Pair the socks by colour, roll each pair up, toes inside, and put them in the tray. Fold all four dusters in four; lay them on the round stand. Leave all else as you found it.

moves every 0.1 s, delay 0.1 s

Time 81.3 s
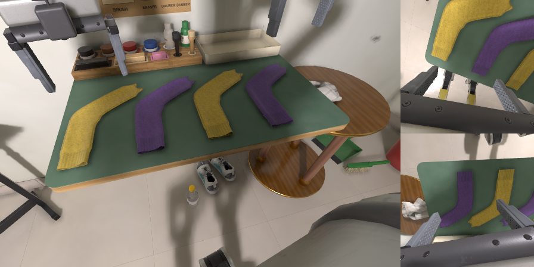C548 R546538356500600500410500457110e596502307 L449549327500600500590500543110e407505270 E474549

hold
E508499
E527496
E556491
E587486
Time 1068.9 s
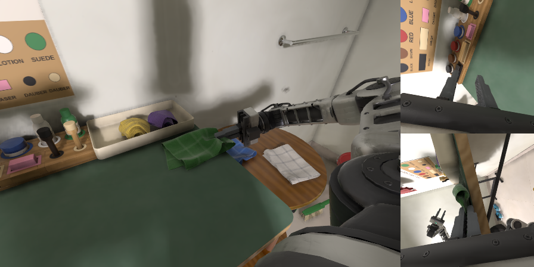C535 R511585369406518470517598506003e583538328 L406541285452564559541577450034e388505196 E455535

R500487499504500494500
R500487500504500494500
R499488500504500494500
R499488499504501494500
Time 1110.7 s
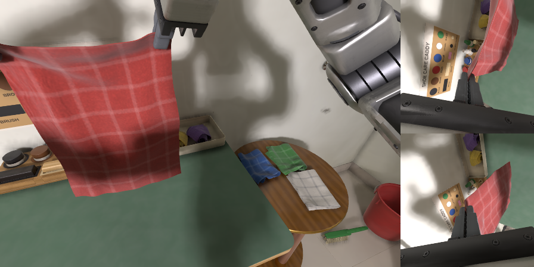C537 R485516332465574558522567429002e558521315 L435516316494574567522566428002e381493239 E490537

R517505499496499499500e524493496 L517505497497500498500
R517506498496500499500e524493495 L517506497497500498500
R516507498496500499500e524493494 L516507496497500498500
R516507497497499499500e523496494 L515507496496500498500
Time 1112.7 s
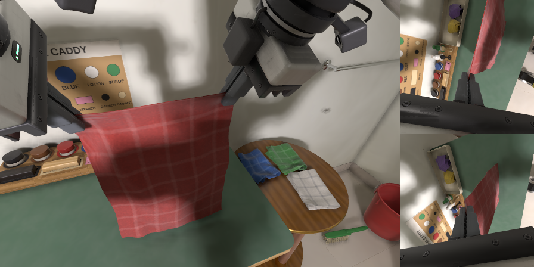C537 R509535321468585542527550418002e590522305 L458535304501585552527550418002e391486249 E490537

hold
hold
hold
hold
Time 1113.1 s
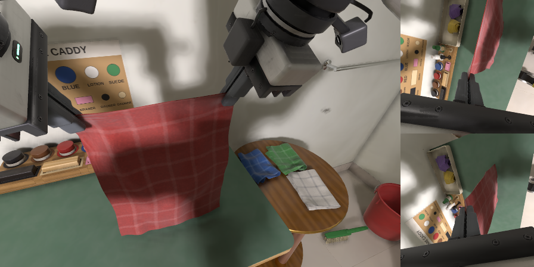C537 R509535321468585541527550418002e590522305 L458535305501585552527550418002e391486250 E490537

hold
hold
hold
hold
hold
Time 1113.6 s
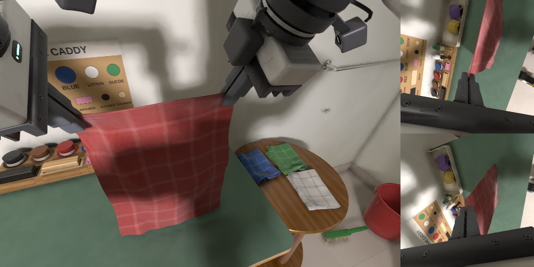C537 R509535321468585542527550418002e590522305 L458535305501585552527550418002e391486250 E490537

hold
hold
hold
R499504502 L499504502
R498509505 L498509505
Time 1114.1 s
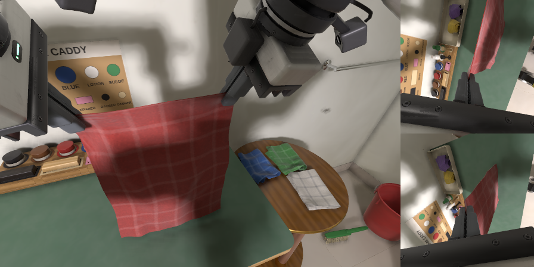C537 R508535321468585542527550418002e590522305 L458535305501585552527550418002e391486250 E490537

R497514508 L497515508
R497518511499500500500 L496519511500500499500e498505505
R496520514 L495520513
R495520515 L495519515
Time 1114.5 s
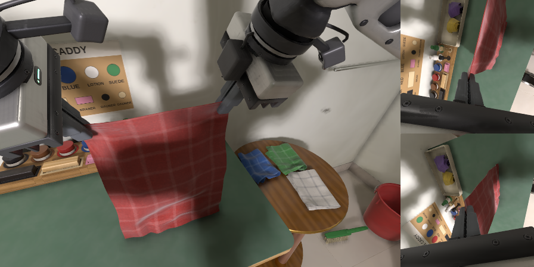C537 R507542325468586541528550418002e590525306 L457542309501585552528550418002e390488252 E490537

R494519516 L494519516
R494518517 L494518517
R494517518 L494517518
R494517518 L494517518
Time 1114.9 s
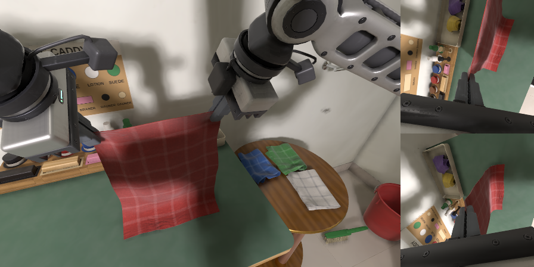C537 R504551334468586541528550418002e589531307 L454551317501585552528550418002e389492257 E490537

R494517519 L494517519
R494516519 L493516519
R494516519 L493516518
R493516518 L494516518e502506508
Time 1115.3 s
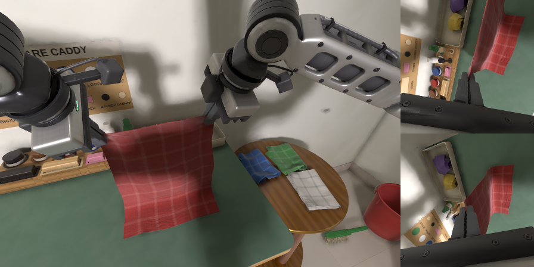C537 R502558342468586541528550418002e586535308 L451558325501585552528550418002e389497261 E490537

R494517518 L494516519e503505509
R494517518 L494517518
R494517517 L494518517
R494517517501500501500 L494518517501500501500
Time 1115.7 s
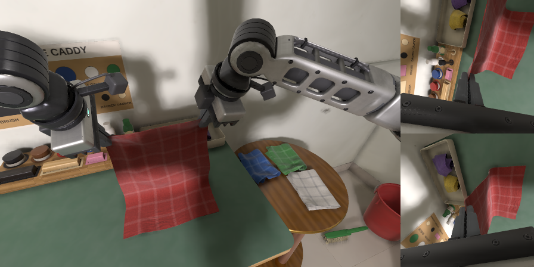C537 R499566350468586541528549418002e583539309 L449566333501585552528550418002e390500266 E490537

R494518517 L494517518
R494518517 L494518517501500500500
R494518518501500500500 L494518517
R494518517 L494518517501500500500
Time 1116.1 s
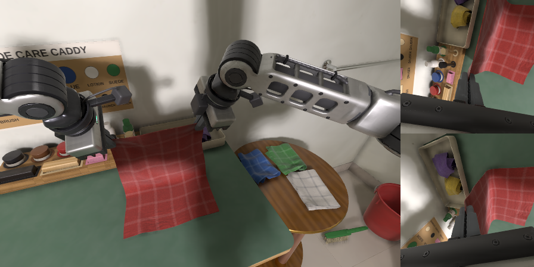C537 R497573356467585541527550418002e581542310 L447573340501585553527551418002e391503269 E490537

R494518517 L494518517
R494518517501500500500 L494518517e505508509
R494518517e492505502 L494518517501500500500
R495519517501500501500e492504502 L495518517
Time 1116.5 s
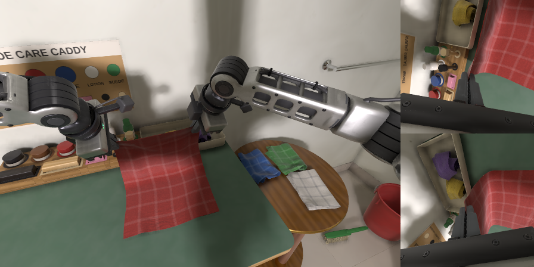C537 R494580364467584543528552419002e577545311 L444581347501584554527552419002e393508273 E490537

R495517516 L495518516
R495517514 L495516515501500501500
R495513512 L496513512
R497509508501501500500 L497509508
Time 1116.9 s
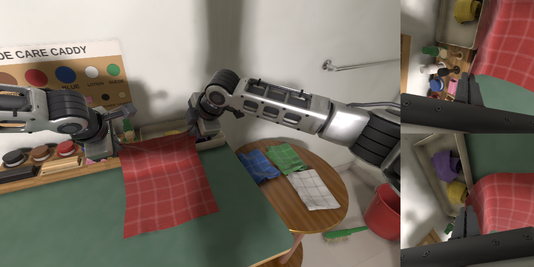C537 R492588371467584543527552419002e573548312 L442588354500584555527553419002e395512277 E490537

R499504504 L498504504
hold
R500500500
hold
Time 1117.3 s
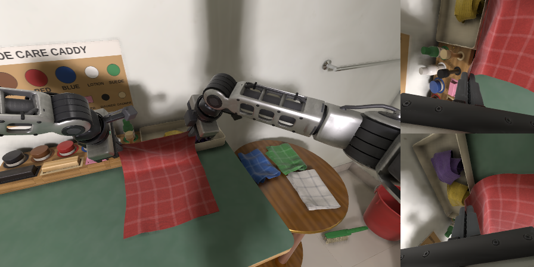C537 R491590372467584544527553419002e572549312 L441590356500583555527553420002e396514279 E490537

R500500500 L500500500
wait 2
R501496498 L501497497
R502492494 L502493494
R504489490 L503488489
R505489486 L504488485
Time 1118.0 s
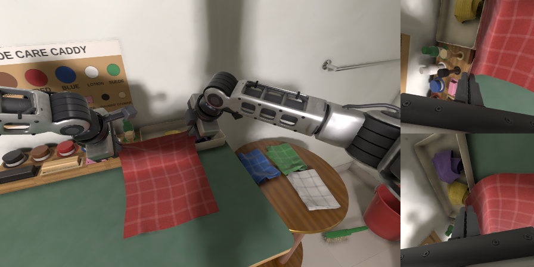C537 R492588371467583544527553420002e574548312 L442588354500583555527553420002e394512277 E490537

R507493482 L506493482
R508498479 L507498479
R508502478 L507502478e497496495
R507504478 L507504478e498496496
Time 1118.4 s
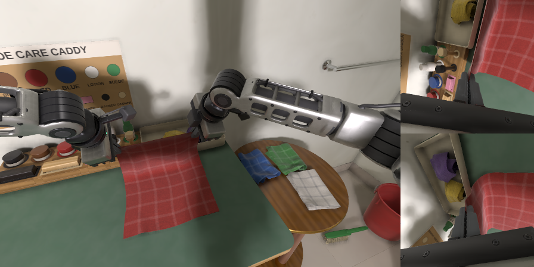C537 R494585364467583544526553420002e578548310 L444585347500583555527553420002e393511275 E490537

R507506478499499500500 L507506478
R507507478 L507506479
R507508478500500500500 L507508479
R507510479 L506510480
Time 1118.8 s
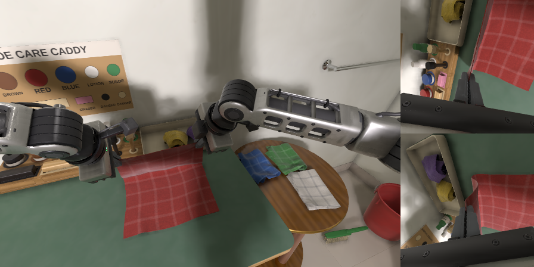C537 R497587354466583544527553420002e584549307 L447587337500583555527553420002e391510273 E490537

R506512482 L506513481
R506515483500500500500 L506514483500500500500
R505516484 L505516484
R505517484501500500500 L505517485501500500500
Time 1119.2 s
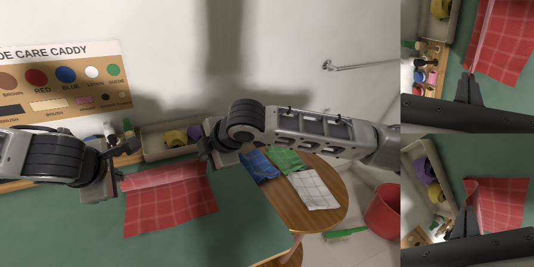C537 R500593345467583544527554420002e589553303 L450593328500583556527553420002e391515274 E490537

R505518485 L504519486
R504519486 L504519487
R504520488500500500500 L504520488501500500500e499523504
R504521489501500500500 L504520489e500524504
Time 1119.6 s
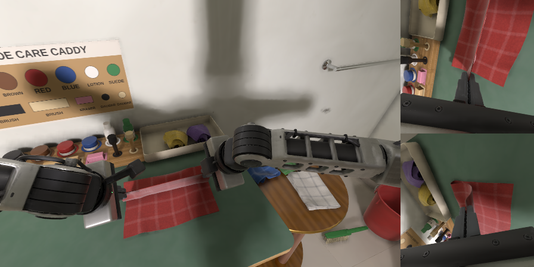C537 R502600339466583545527554420002e591556301 L452600323500583556527554420002e391519276 E490537

R503520489 L503521490501500501500
R504520489501500501500 L503521490
R504520490 L504519489501500500500
R504518490501500500500e502505495 L504517489501500500500e501521501
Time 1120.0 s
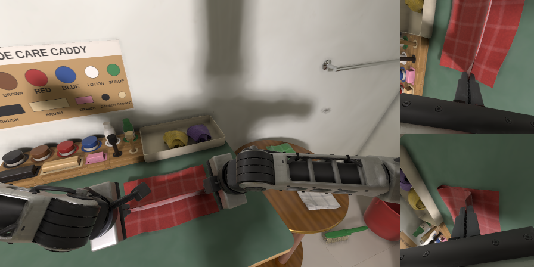C537 R504609334466582546526556421002e594560297 L453609318499582558526556421002e391529278 E490537

R503514491501500500500e503504495 L503514491e499521499
R502510494 L501510494501500500500e498517497
R501505497 L501505497
hold
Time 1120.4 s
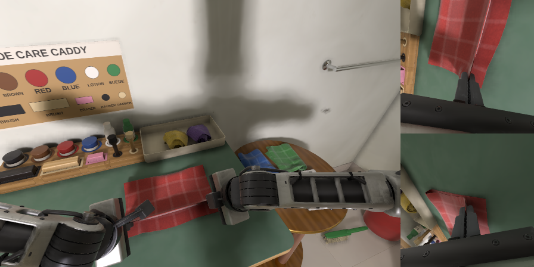C537 R505616331466581547526557422002e595563295 L454616315499581559526557422002e391537278 E490537

R500500500 L500500500
hold
R500500500501500500516 L500500500500500500516
hold
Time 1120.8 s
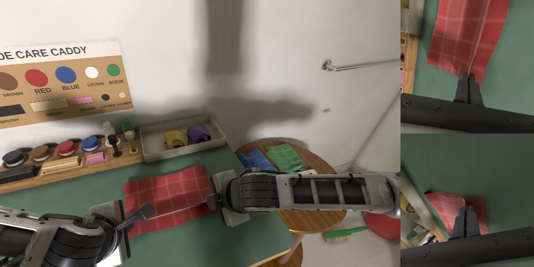C537 R505616330466581548526557422002e595563295 L455616314499581559527557422003e391538278 E490537

hold
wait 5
R500499498 L500499498
R501498496499500500500 L501498496
R503497493 L501497494499500501500
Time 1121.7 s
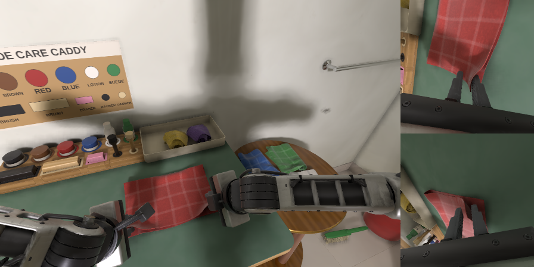C537 R505616330466581548526557422018e595563295 L455616314499581559526557422018e391538278 E490537

R503495492499500500500 L502496493
R503494491498500500500 L503494492498500500500
R503492492498500499500 L503492491
R503491492498500499500 L502491492498500499500
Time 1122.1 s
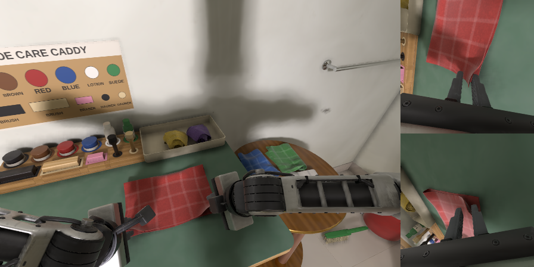C537 R506614327466582546526556421018e597562294 L455614311499582558526556421018e392537278 E490537

R502491492498500499500 L502491492498500499500
R502491494498500499500 L502491494498500499500
R502491495498500499500 L502492495498500500500
R501493497 L502493497498500500500
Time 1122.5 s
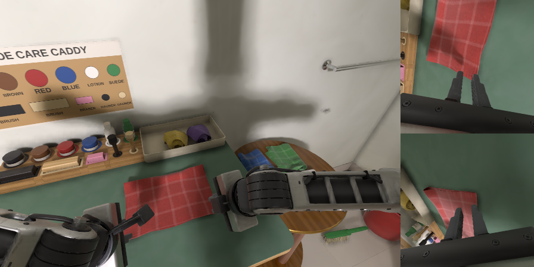C537 R507610323467584544527553420018e597560294 L456610308500583555527553420018e391535277 E490537

R500495498499500500500 L502494498
R500497499
hold
hold
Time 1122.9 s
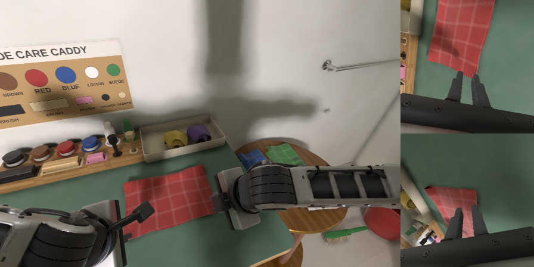C537 R507607322467584542527552419018e598559295 L457607307500584554527552419018e391533277 E490537

R499498501500498499536 L500498500499498500536
R498496502500496497500 L500496500498495499500
R496494503500494496500 L500493500498492499500
R494492504500493495500 L500492500497490499500
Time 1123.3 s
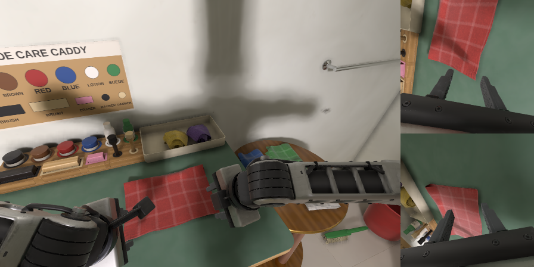C537 R507606323468586541533550420054e596558296 L457606307497586552533550420054e392532278 E490537

R492491505500492494500 L500491500496488499500
R491491505500491494500 L500491500496487499500
R489491505500490494500 L501491500497488500500e509494508
R489492505500491494500 L500492500497488500500e508494507
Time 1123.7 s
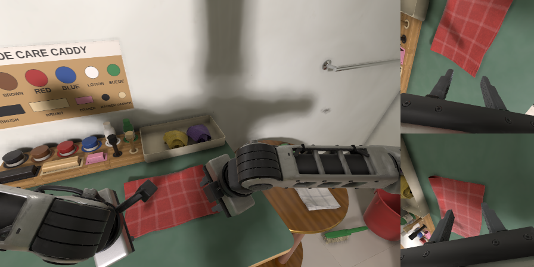C537 R503602325470588537546547425054e593555300 L457602307490588546546545424054e394531280 E490537

R488493506500491494500 L500493500496487499500e508495506
R487494506500491494500 L500495500496487499500
R486496505500491494500 L501496500496488499500
R486497505500491494500 L500497500496488499500
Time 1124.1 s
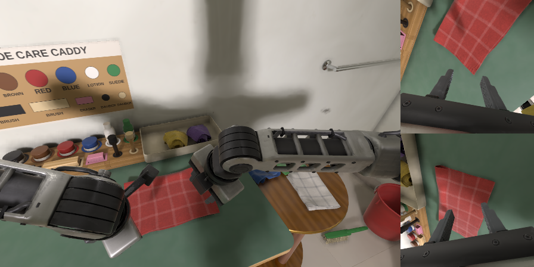C537 R497600328474591533562541433054e583552307 L457600307482591538562540432054e398529283 E490537

R485498506500490494500 L500497500496487499500
R484498507500490494500 L501499500497487499500
R482499507500489495500 L501500500497488498500
R479500506499488496500 L500501501498488496500
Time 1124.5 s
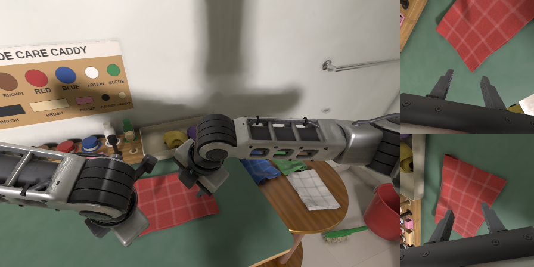C537 R490599331478593529575535444054e574550311 L457599306478593529575535444054e400530285 E490537

R475501506498488496500 L500501501498488496500
R471502507498488496500 L500502501498488496500
R470502506498488496500 L500502502498488496500
R469502506498489497500 L500502502498488496500
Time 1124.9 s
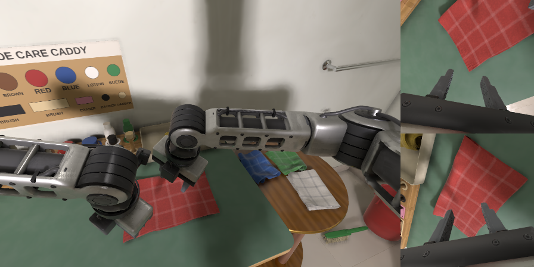C537 R480599333479595522585529456054e565549313 L457599307479595523585530456054e400532285 E490537

R468502506498489497500 L500502502498488496500
R468502506498488497500 L500503503498489496500
R469503506499488497500 L499503503498489496500
R470503507499488496500 L499503503498488496500
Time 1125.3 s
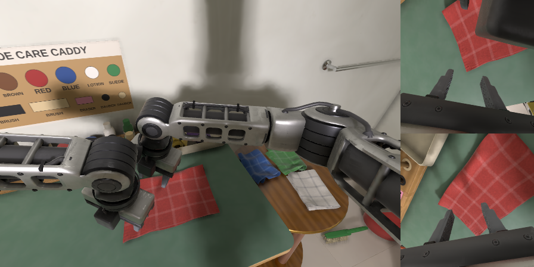C537 R466600336480597515593523471054e550548315 L458601308481597516593523470054e399534284 E490537

R472504507498488496500 L499504503498487496500e499501499
R475504506498488497500 L500504503498488496500
R480504506498488497500 L500504504498488496500
R484504505499488496500 L500505503498488496500
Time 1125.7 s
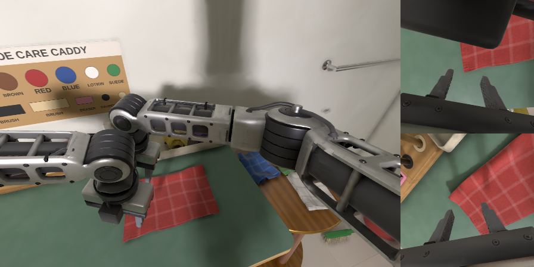C537 R454602339484598509598517488054e534547313 L457602309484598510598517488054e398535284 E490537

R489506505499488496500 L499507503498488497500
R493508505498487496500 L500508503498488496500
R496512505498487496500 L500511503498487496500
R496515504498488497500 L499515503498488496500
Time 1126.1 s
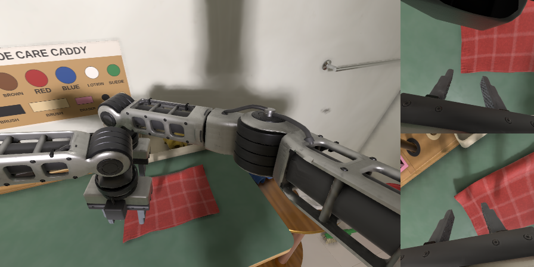C537 R450605341489599503599511506054e523546309 L457605311489599504599511506054e397538283 E490537

R496517503498489497500 L499517504498488496500
R497517503499489497500 L500517504498489496500
R498514502499491497500 L500513503499492497500
R500509501499494498500 L500510502499494498500
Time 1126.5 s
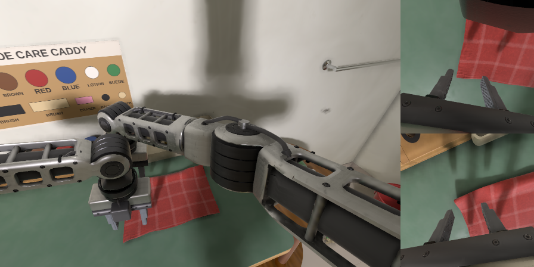C537 R449612342493600499597507523054e513548303 L457612312494600499597506523054e397543282 E490537

R500505500500497499500
L500502500500499500500
hold
R500499500500500500500
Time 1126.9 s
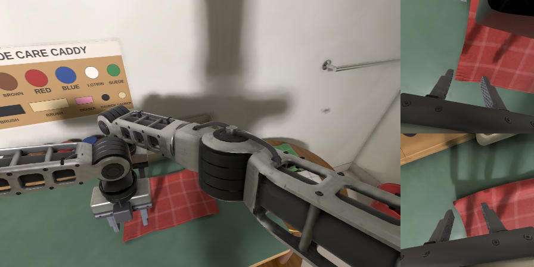C537 R449614342495600498596505527054e508548300 L457614313495600498596505527054e397544281 E490537

hold
R500501500 L500501500
R500504500 L500503500
R500506499 L500505500
R500506499501500499500 L500507500
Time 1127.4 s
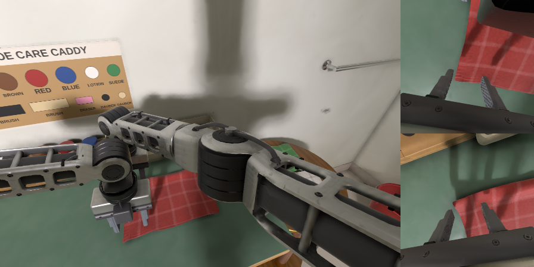C537 R449616342495600498596505527054e508549300 L457616313495600498596505527054e397545281 E490537

R500504499 L500508500501500499500
L500507500
L499504499
L500501500
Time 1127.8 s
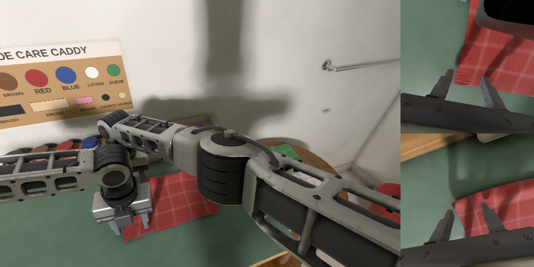C537 R449617342496600499596504527054e508550299 L457618313496600499596504527054e397546281 E490537

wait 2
R500500499 L500500499 B501500500
R501500497 L501500497 B503500501
R502500494 L502500494 B506500501
R503500492e515500511 L502500491 B509500502
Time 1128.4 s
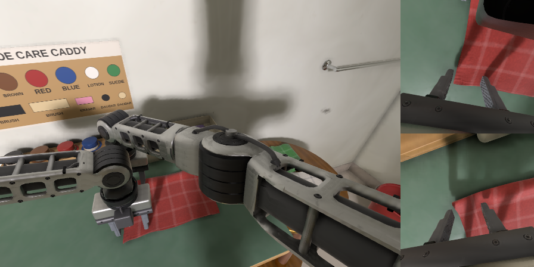C537 R449617341496600499596504527054e511550302 L457618312496600499596504527054e396547281 E490537

R503501490e515499511 L502501489e498497498 B512500502
R503500488 L502501488 B513500503
R504500487 L503500488 B514500503
R504500487 L504500487 B514500503
